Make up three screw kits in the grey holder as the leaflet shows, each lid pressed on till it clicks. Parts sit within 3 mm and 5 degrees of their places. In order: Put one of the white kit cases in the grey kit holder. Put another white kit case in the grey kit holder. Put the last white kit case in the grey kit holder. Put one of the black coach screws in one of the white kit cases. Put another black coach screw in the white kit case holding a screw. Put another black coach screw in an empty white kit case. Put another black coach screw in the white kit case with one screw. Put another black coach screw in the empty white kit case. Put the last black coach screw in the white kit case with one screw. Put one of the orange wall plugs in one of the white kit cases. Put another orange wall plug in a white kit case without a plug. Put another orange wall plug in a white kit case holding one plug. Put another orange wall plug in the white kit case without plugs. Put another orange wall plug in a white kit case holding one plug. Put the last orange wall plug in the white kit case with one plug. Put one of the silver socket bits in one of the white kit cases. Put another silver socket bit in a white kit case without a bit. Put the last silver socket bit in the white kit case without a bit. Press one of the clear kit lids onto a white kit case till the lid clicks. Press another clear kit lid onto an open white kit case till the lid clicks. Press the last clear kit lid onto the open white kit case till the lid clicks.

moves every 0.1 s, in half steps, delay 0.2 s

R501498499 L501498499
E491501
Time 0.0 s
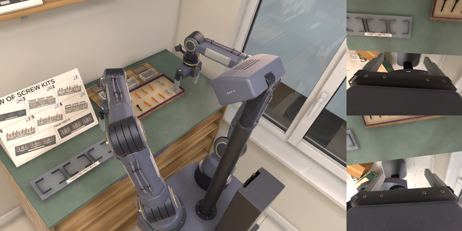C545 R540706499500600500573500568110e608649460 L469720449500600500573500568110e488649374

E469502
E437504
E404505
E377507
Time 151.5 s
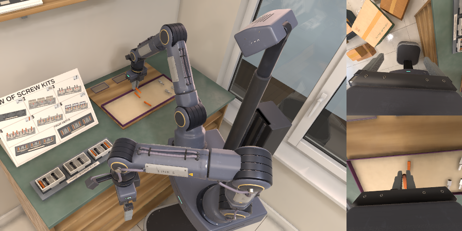C545 R478763555494600507570500571010e520649511 L488706357500600500465500594110e564635345

R454494409507500509500
R454494412509500511500
R455494413509500511500
R455494411507500509500
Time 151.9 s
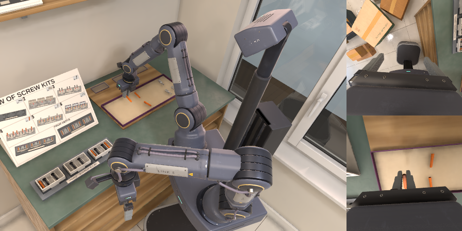C545 R467762533486598515570500571010e518643500 L488706357500600500465500594110e564635345

R454494409509500508500
R452496410510500510500e472496464
R451494409509500511500
R454494412509502511500
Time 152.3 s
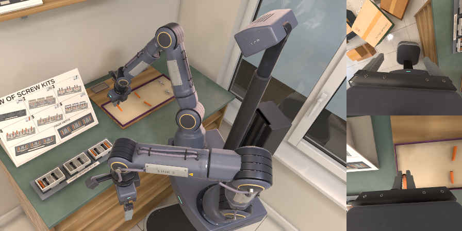C545 R456761513479595521570499571010e513642492 L488706357500600500465500594110e564635345

R455494411510500510500
R454494412510500510500
R452494410509500511500
R454494412509500511500
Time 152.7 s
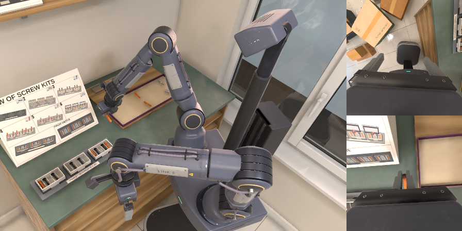C545 R446760494472592528570499572010e506642481 L488706357500600500465500594110e564635345

R456492412509500511500
R458494411509500508500e467516445
R461494408509500508500e467520442
R471494405507500509500e473518437
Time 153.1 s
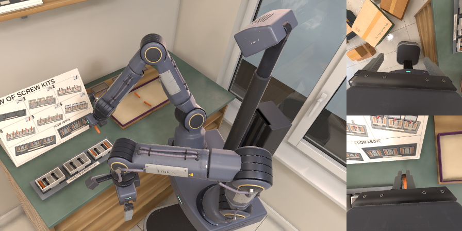C545 R437760477466588534570500571010e500644471 L488706357500600500465500594110e564635345

R482494400507500509500e480518432
R497502408506500508500
R507510421505500506500
R508518448
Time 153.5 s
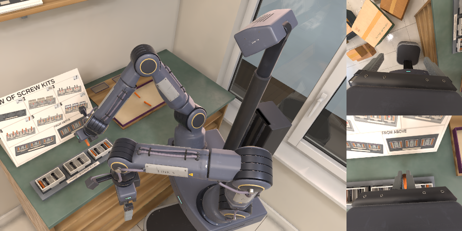C545 R430759456461583539570500571010e494648458 L488706357500600500465500594110e564635345

R506524475501500502500
R502516493
hold
R501498502
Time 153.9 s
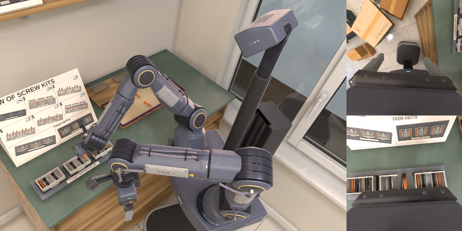C545 R431762444458581541570500571010e492651448 L488706357500600500465500594110e564635345

hold
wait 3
R502500503
hold
hold
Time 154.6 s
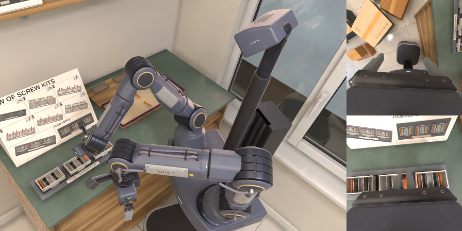C545 R431763444458581541570500571010e492652448 L488706357500600500465500594110e564635345

hold
R502504499
R502510499502500499500
R500514500
R502516499
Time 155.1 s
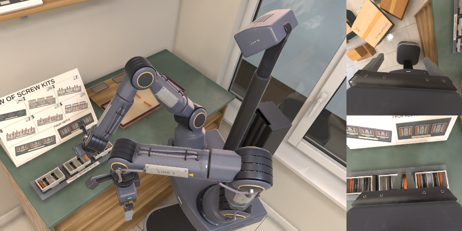C545 R431764444458581541570500571010e492652447 L488706357500600500465500594110e564635345

R504518499
R504518499
R506516498
R505514496501500502508
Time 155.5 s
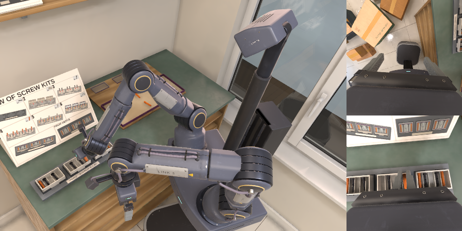C545 R431768444459581542570499571010e489655445 L488706357500600500465500594110e564635345

hold
hold
R503498500
hold
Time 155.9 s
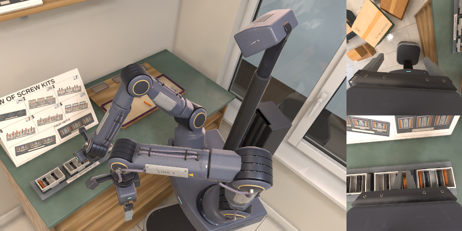C545 R432771443458580542570499571011e489656443 L488706357500600500465500594110e564635345

hold
R503486500
R506474508497498500500
R518470526495498497500
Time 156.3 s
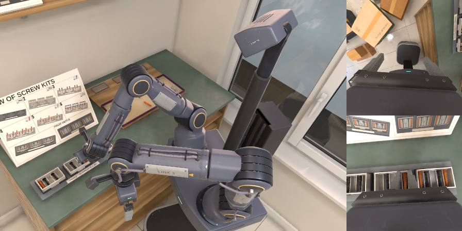C545 R432770443458580542570499571018e489656443 L488706357500600500465500594110e564635345

R532474551495498494500
R544482572491498492500
R551490584489496489500
R554496588489496489500
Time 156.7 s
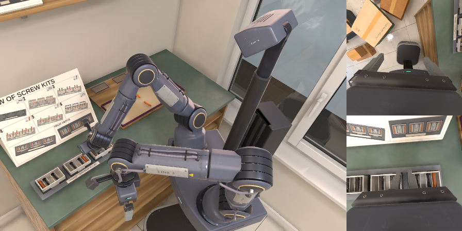C545 R438764453461584538569500572018e495648454 L488706357500600500465500594110e564635345

R558500590490496487500
R555502586491496489500
R555500586490496490500
R555500586489496489500
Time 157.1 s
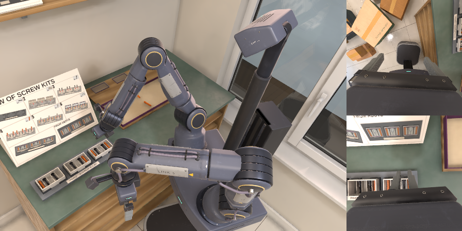C545 R449764472467590530566500575018e502642470 L488706357500600500465500594110e564635345

R556500588490498487500
R555500586490496487500
R556500588490496487500
R556500588490496487500
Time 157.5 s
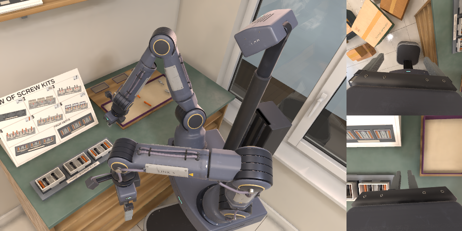C545 R459765489474594522565500576018e509640481 L488706357500600500465500594110e564635345

R556500588491496489500
R558500590491494489500
R556500588492494486500
R556498588492496486500
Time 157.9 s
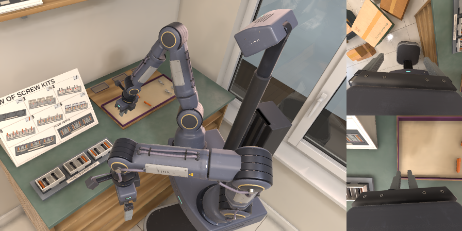C545 R471765509481597515563500578018e519640493 L488706357500600500465500594110e564635345

R559500588490496487500
R558502587490494487500
R558504587490494487500
R554512582493496488500
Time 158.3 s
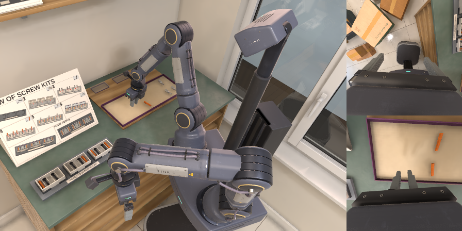C545 R483765528490599507560500580018e524641499 L488706357500600500465500594110e564635345

R551518577494496489500
R536524553494498492500
R522524528496498495500
R510514510
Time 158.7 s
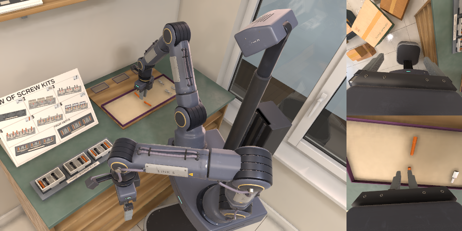C545 R493768545499600501557500582018e523645507 L488706357500600500465500594110e564635345

hold
hold
hold
hold
hold
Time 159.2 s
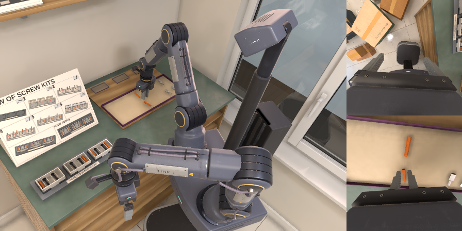C545 R495771547500600500557500582018e521649511 L488706357500600500465500594110e564635345

hold
R502498496
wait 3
R500508500
R500520500
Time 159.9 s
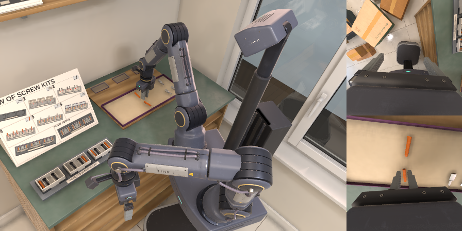C545 R495771547500600500557500582018e521648511 L488706357500600500465500594110e564635345

R500526500
R502528499
R502524499
R502520499
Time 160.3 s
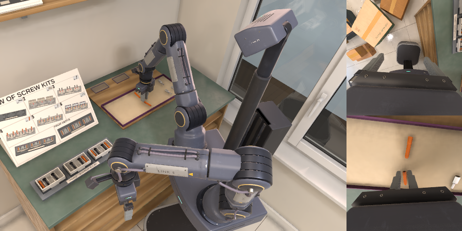C545 R494776547500600500557500582018e519651513 L488706357500600500465500594110e564635345

R503510500
hold
hold
R502498499502500499497
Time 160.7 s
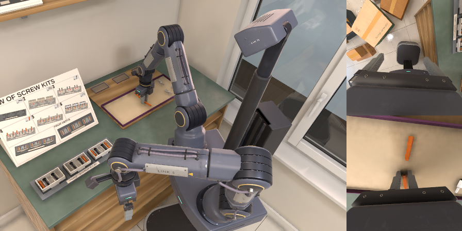C545 R494780547500600500557500582018e518653515 L488706357500600500465500594110e564635345

hold
R502498499500500500500
R503498498500500500497
hold
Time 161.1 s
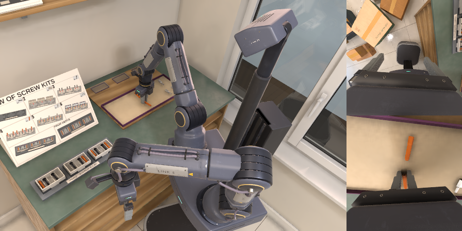C545 R494780547501600500557499582015e517653515 L488706357500600500465500594110e564635345

R502498499500500500497
hold
hold
hold
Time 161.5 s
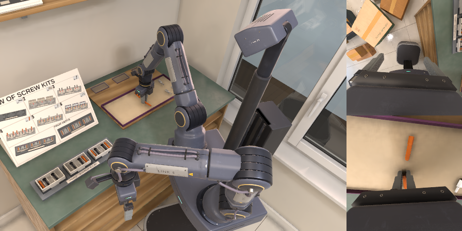C545 R494780547501600500557499582010e517654515 L488706357500600500465500594110e564635345

hold
R503482498
R500466497
R495448491501500502500
R487440480501502504500
R469444458503502508500
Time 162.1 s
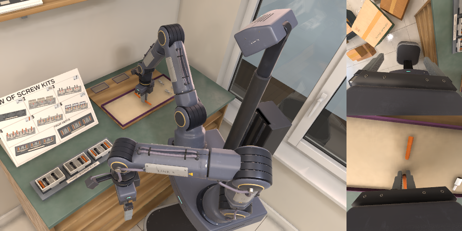C545 R494776547501600500557499582010e518651513 L488706357500600500465500594110e564635345

R453456437506502508500
R443472428507504509500
R439484423507504509500
R440490420506504511500
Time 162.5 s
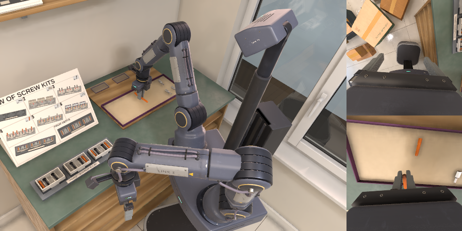C545 R486765537496600504558499581010e523642502 L488706357500600500465500594110e564635345

R437492420507504512500
R437494420509504511500e488496484
R436496418509502511500
R439496423507504512500
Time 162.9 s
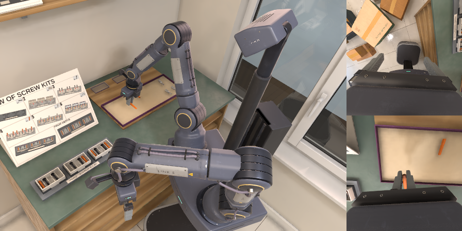C545 R472763520488599510561499579010e521641497 L488706357500600500465500594110e564635345

R441494422507504512500
R441494422507504509500
R438494421507504509500
R438494421507504512500
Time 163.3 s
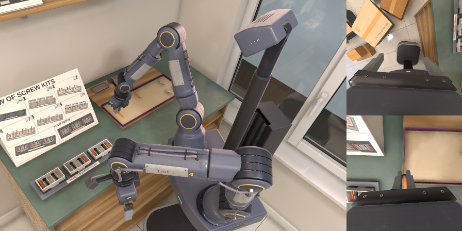C545 R458762502480597516562499578010e514641491 L488706357500600500465500594110e564635345

R437494420507504512500
R439494423509506511500
R438494421509506511500
R439494423509504511500
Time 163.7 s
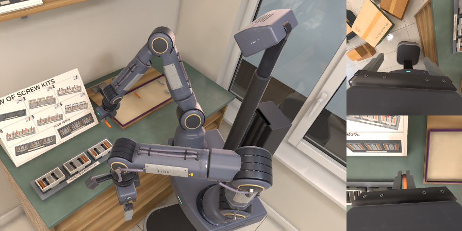C545 R446761488475594521564500577010e507642484 L488706357500600500465500594110e564635345

R438494421509502511500
R439494423509502511500
R442494423507504509500
R443492418507504509500e463530440
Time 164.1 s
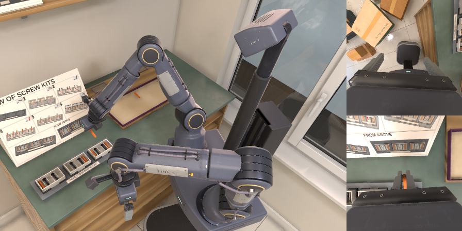C545 R432760470468590529567500575010e497646471 L488706357500600500465500594110e564635345

R447492417509504511500e466532438
R461494411509504511500e472532433
R477496409509502508500
R492502409508502507500
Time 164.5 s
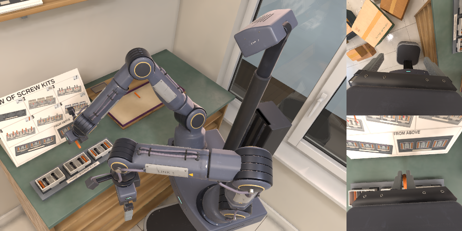C545 R419759450462585536569500572010e488653454 L488706357500600500465500594110e564635345

R504510421505502506500
R508518448
R506522475
R503516495
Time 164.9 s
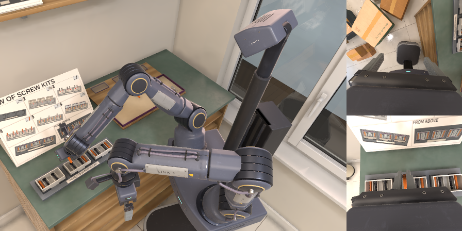C545 R417760434459582541571500571010e487658443 L488706357500600500465500594110e564635345

hold
hold
hold
hold
